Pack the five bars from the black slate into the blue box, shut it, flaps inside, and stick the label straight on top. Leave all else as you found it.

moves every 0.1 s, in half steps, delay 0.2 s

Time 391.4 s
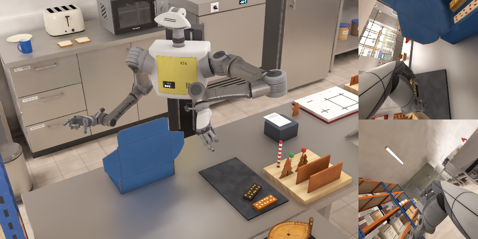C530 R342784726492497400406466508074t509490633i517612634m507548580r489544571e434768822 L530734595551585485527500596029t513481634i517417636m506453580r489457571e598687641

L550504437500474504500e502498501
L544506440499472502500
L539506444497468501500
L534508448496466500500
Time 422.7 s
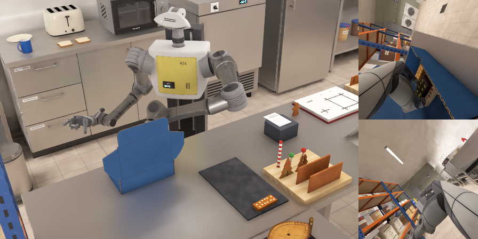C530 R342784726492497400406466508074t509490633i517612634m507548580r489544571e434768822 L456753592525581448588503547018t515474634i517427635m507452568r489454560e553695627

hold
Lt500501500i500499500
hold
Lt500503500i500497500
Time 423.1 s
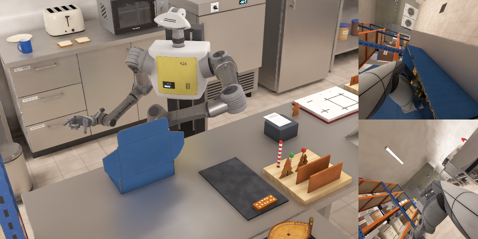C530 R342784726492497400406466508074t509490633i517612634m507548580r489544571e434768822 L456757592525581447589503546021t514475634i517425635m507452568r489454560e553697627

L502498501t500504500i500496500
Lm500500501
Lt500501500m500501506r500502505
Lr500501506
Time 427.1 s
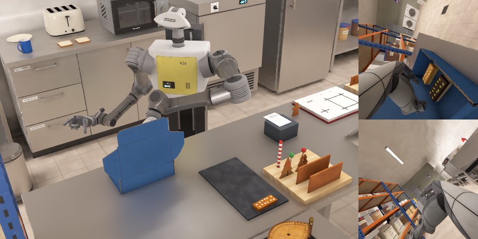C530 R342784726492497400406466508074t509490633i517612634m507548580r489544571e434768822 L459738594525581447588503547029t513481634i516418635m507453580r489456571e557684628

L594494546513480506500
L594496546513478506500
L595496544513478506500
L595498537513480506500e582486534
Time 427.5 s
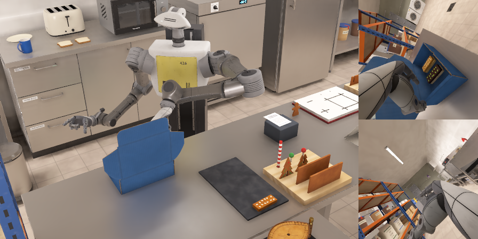C530 R342784726492497400406466508074t509490633i517612634m507548580r489544571e434768822 L477734604526587457582504557029t513481634i516417635m507453580r489456571e573680631

L592498526513480506500
L587500511513478506500
L582502496511476505500
L577504477506470501500
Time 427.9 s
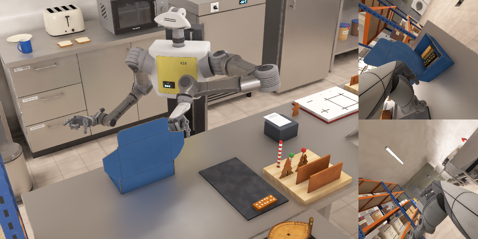C530 R342784726492497400406466508074t509490633i517612634m507548580r489544571e434768822 L497733612527591469572502569029t513481634i516417635m507453580r489456571e591678638

L572506462501466498500
L566508446500464496500e514496511
L562508432499464495500e507498504
L559508421498464496500e498502499
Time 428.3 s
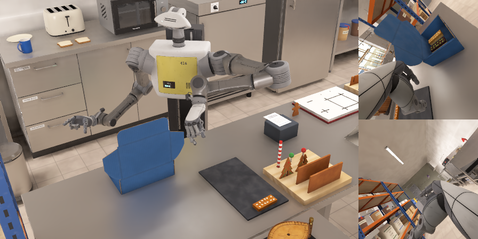C530 R342784726492497400406466508074t509490633i517612634m507548580r489544571e434768822 L514734607530593480556500583029t513481634i516417635m507453580r489456571e602678645

L558510416498464496500
L559510414498464496500
L561510415498464496500
L561508415495464497500
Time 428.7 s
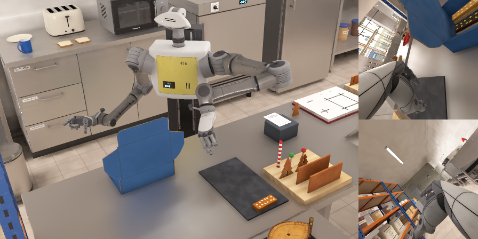C530 R342784726492497400406466508074t509490633i517612634m507548580r489544571e434768822 L528736591537592489531499595029t513481634i516417635m507453580r489456571e603678645

L559510414495464497500
L559510414498466496500
L559510414498466496500e463512475
L559510414496464495500e456514473
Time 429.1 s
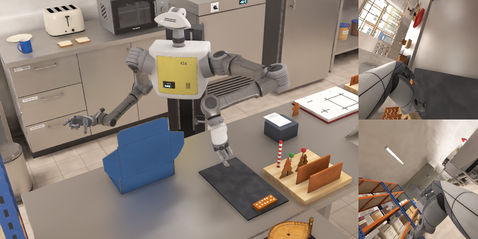C530 R342784726492497400406466508074t509490633i517612634m507548580r489544571e434768822 L541739572540592499503500600029t513481634i516417635m507453580r489456571e599681642

L559510414496464495500e448520471
L559510414496466495500e442522472
L559508414496466495500e430526469
L556508419496468495500e418530469
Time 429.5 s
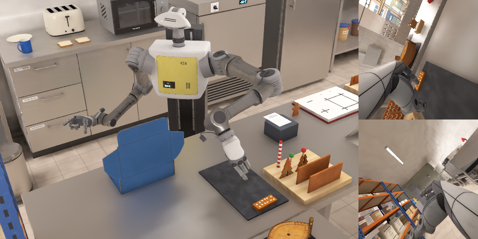C530 R342784726492497400406466508074t509490633i517612634m507548580r489544571e434768822 L554741553541591511476500597029t513481634i516417635m507453580r489456571e590685637

L551508423495470497500e399534466
L538504446495478497500
L518500474496490495500
L507500492496498495500
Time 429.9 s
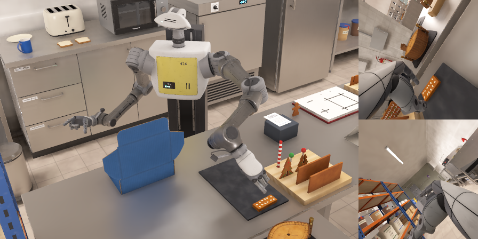C530 R342784726492497400406466508074t509490633i517612634m507548580r489544571e434768822 L567744535538590521452500588029t513481634i516417635m507453580r489456571e571691630

hold
hold
hold
L501498503
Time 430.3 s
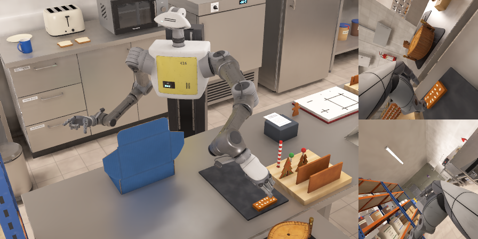C530 R342784726492497400406466508074t509490633i517612634m507548580r489544571e434768822 L569744532539590521447503585029t513481634i516417635m507453580r489456571e565693628

hold
hold
hold
hold
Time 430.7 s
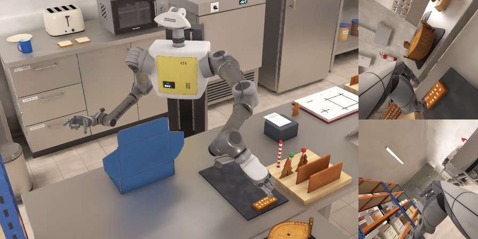C530 R342784726492497400406466508074t509490633i517612634m507548580r489544571e434768822 L569744531539590521448503585029t513481634i516417635m507453580r489456571e565693628

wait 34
L501504503
L506532506
L512562507
L512568507
L506554506
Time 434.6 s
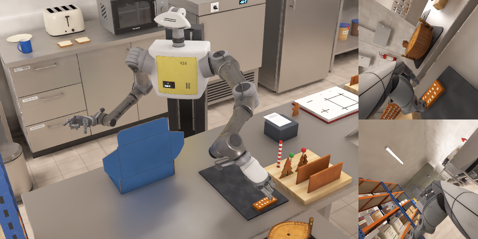C530 R342784726492497400406466508074t509490633i517612634m507548580r489544571e434768822 L570749532539590521448503585029t513481634i516417635m507453580r489456571e565695628

L502528504
L502508504
hold
Lt500498500i500502500
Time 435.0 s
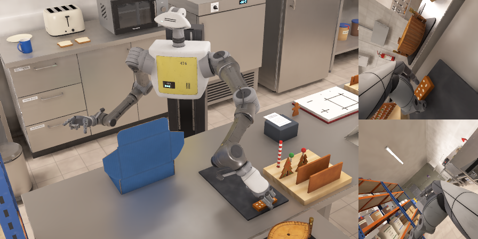C530 R342784726492497400406466508074t509490633i517612634m507548580r489544571e434768822 L571759532539590521448503585029t513481634i516417635m507453580r489456571e566701629

Lt501495500i500505500
Lt501491500i500509500
Lt501493500
Lt500495499i500506499m500500499r500500499
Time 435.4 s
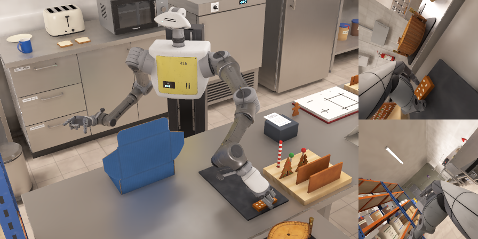C530 R342784726492497400406466508074t509490633i517612634m507548580r489544571e434768822 L572759533539590521448503585026t514478634i516420635m507453580r489456571e566701629

Lt501489497i502511497m500500497r500500497
L499492502t501486497i502513497m500500496
L497466501t501486497r500500497
L497434501t500492499i500507499m500500497r500500497
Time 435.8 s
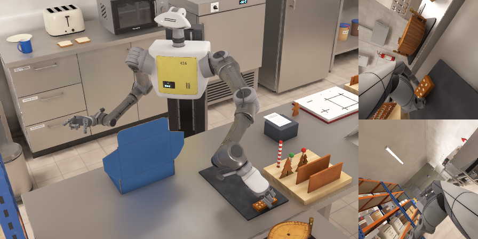C530 R342784726492497400406466508074t509490633i517612634m507548580r489544571e434768822 L571759533539590521448503585018t515474633i517426635m507453578r489456569e566701629

Re502500501 L493410500t500493499m500500497r500500497e490452497
L489404498t500493499m500500497r500500497e482452496
L494434499500498500500t500492498i501509498m500500497r500499497e480472497
L497478501t500492498i501507498m500500497r500499497e487492499
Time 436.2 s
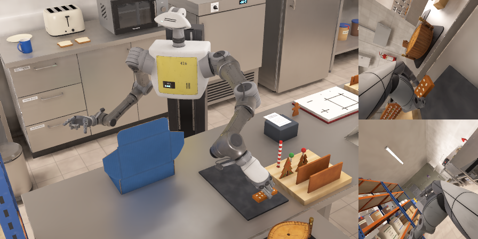C530 R342784726492497400406466508074t509490633i517612634m507548580r489544571e434768822 L570744532539590520448503585018t515474634i516426635m507453574r489456566e567695628

Lt500492498m500500497r500499497
Lt500492499m500500497
Lt500493499m500499497r500499498
hold
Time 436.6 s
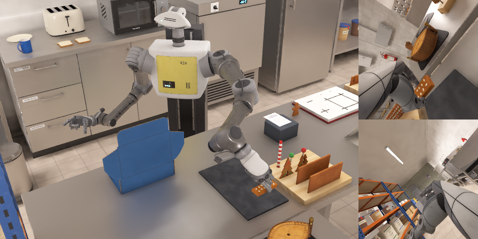C530 R342784726492497400406466508074t509490633i517612634m507548580r489544571e434767822 L570739531539590521447503585018t515473634i516426635m507453570r489455562e565691628

L500496504
hold
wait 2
Lt501492499r499499500
hold
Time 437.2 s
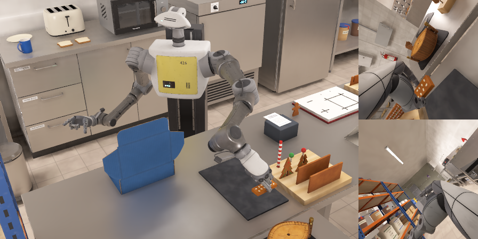C530 R342784726492497400406466508074t509490633i517612634m507548580r489544571e434767822 L569739532539590521447503585019t515474634i516426635m507452568r489454560e565691628

hold
hold
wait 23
L479498531502512501500e554498514
L458494561501524503500t501492498i501507499e599494525
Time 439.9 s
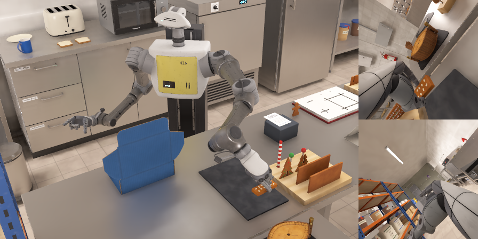C530 R342784726492497400406466508074t509490633i517612634m507548580r489544571e434767822 L569739532539590521447503585019t515474634i516426635m507452568r488453560e565691628

L453488577501530503500t501491498i501508499e598484531
L445488586502534504500t501489497i501510498
L438492591502536504500t501488497i502513497
L438492591502536504500t501486496i502515496
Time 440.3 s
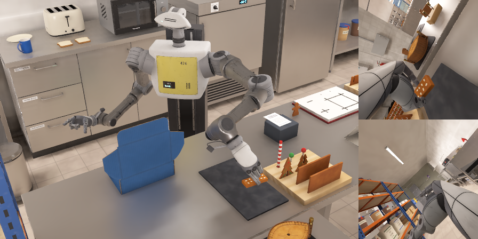C530 R342784726492497400406466508074t509490633i517612634m507548580r489544571e434768822 L561738544541590513464503593018t515473634i517425635m507452568r488453560e582688633

L439492592505536503500t501484496i502517496
L439492592505536503500t501482495i502518495
L437492593504536505500t501482495e528482519
L438492591504536505500t501482495e526486518
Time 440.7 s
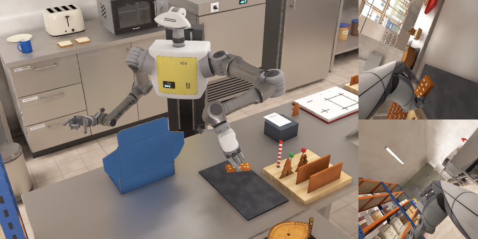C530 R342784726492497400406466508074t509490633i517612634m507548580r489544571e434768822 L547737563542591502491502600017t515473634i517426635m507452568r488453560e596686639

L439490592505536503500t501482495e519490514
L439492592505536503500t501482495e514492511
L439492592502536504500t501482495e511492509
L438492591502536504500t501482495
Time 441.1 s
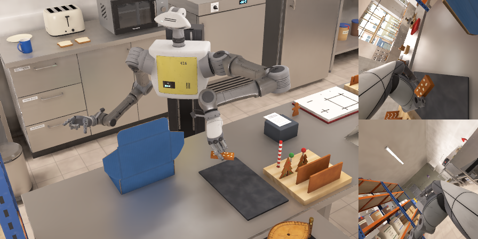C530 R342784726492497400406466508074t509490633i517612634m507548580r489544571e434768822 L534735583539592492519501598017t515472634i517426635m507452568r488453560e602683644

L439492589505536503500t501482495i502518495
L437494584505538503500t501482495
L435494573503538502500t501482495
L430494558502536504500t501482495
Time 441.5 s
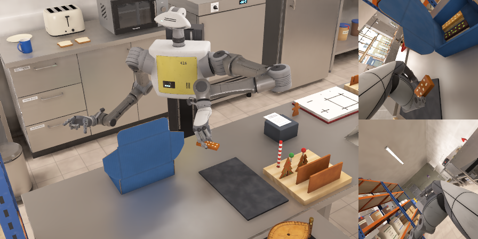C530 R342784726492497400406466508074t509490633i517612634m507548580r489544571e434768822 L520734602534592483545500589017t515472634i517426635m507452568r488453560e603682645

L425496539501534503500t501482495e464498478
L420498519500528500500t501482495
L416498503498522499500t501482495
L411498485496520500500t501485496i502516496
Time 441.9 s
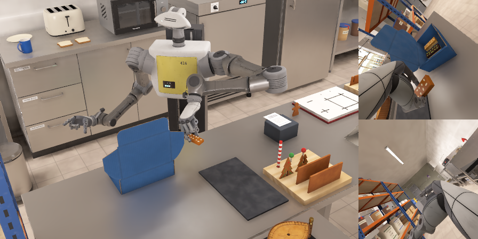C530 R342784726492497400406466508074t509490633i517612634m507548580r489544571e434768822 L504733612527593475567501574017t515472634i516426635m507452568r488453560e598682641

L410500471496520500500t501483495i502517495
L409502461496522500500t501482495i502518495
L407502457495522501500t501482495i503518495e426508476
L408502456493520500500t501482495
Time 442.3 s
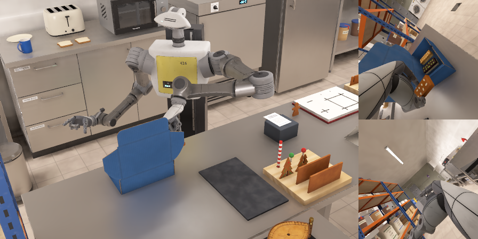C530 R342784726492497400406466508074t509490633i517612634m507548580r489544571e434768822 L484734607525592469578501563017t515473634i516426635m507452568r488453560e583684634

L412506456493520500500t501482495
L422518459495518501500t501482495
L440540464495514501500t501482495
L464570471t501482495
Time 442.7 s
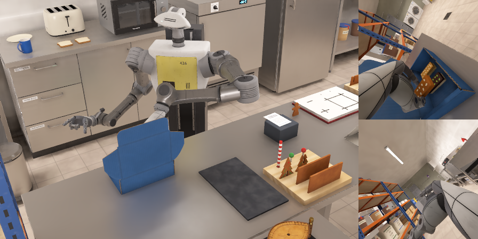C530 R342784726492497400406466508074t509490633i517612634m507548580r489544571e434768822 L464735597520590462586502551017t515472634i517426635m507452568r488453560e566686629

L483578482t501482495e480556497
L495562492t501482495e493544500
L503538499t501490498i501510498e502526501
L503516502t500499500i500501500
